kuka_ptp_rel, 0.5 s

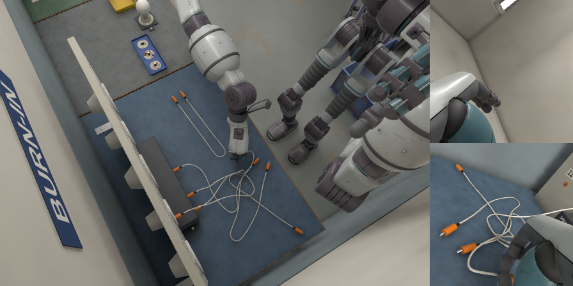R joints 93 40 -101 120 36 -51 52, 569 26 824, 1 1 -100, 70 71 1, 0, tips 24 49 133, 28 67 135, 9 55 85. L joints 93 15 5 128 18 -87 6, 640 269 1646, 96 -6 -27, -26 2 -96, 119, tips 21 14 152, 30 -130 154, 6 -130 154. Torso joints 481. Base. Camera 912 285 2021, -23 -27 -94, -79 62 2

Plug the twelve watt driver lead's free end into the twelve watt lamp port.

R: PTP_REL {A1 9.17, A2 -11.19, A3 -1.10, A4 -13.50, A5 18.90, A6 6.87, A7 -16.07}
R: SET_thumb({thumb_x 0.2, thumb_y 1.5, thumb_z 0.2})
R: SET_index({index_x -0.4, index_y -1.1, index_z -0.6})
R: SET_middle({middle_x 0.0, middle_y 0.3, middle_z 2.3})
L: PTP_REL {A1 0.43, A2 -0.03, A3 -0.17, A4 -0.01, A5 -0.09, A6 -0.22, A7 0.08}
SET_torso({t1 -1.1})
